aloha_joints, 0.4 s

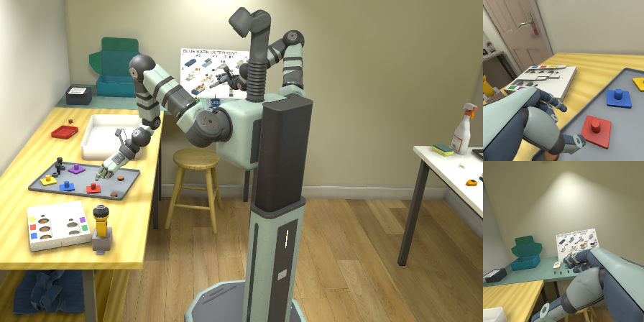R joints 152 32 40 140 68 49 84, 522 -207 312, 80 42 -42, 53 -82 20, 81, tips 13 -10 103, 18 89 104, 3 90 105, -11 90 102. L joints 132 18 5 132 62 16 123, 382 430 78, 49 23 -84, 42 -91 0, 28, tips 12 -11 104, 13 -68 105, 6 -36 62, -8 -33 55. Torso joints 685. Base. Camera -1135 1197 911, 65 -63 -41, -67 -74 7
[2.303, 0.315, 0.088, 2.311, 1.079, 0.283, 2.155, 0.35, 0.012, -0.011, 0.104, 0.013, -0.068, 0.105, 0.006, -0.036, 0.062, -0.008, -0.033, 0.055, 2.659, 0.563, 0.701, 2.436, 1.191, 0.857, 1.465, 1.00, 0.013, -0.010, 0.103, 0.018, 0.089, 0.104, 0.003, 0.090, 0.105, -0.011, 0.090, 0.102, 0.685, 0.000, 0.000, 0.000]

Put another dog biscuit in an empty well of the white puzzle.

[2.238, 0.103, 0.278, 2.327, 1.107, 0.241, 2.247, 0.36, 0.012, -0.011, 0.104, 0.013, -0.067, 0.105, 0.006, -0.036, 0.062, -0.008, -0.033, 0.055, 2.659, 0.561, 0.701, 2.437, 1.192, 0.857, 1.467, 1.00, 0.013, -0.010, 0.103, 0.018, 0.089, 0.104, 0.003, 0.090, 0.105, -0.011, 0.090, 0.102, 0.685, 0.000, 0.000, 0.000]
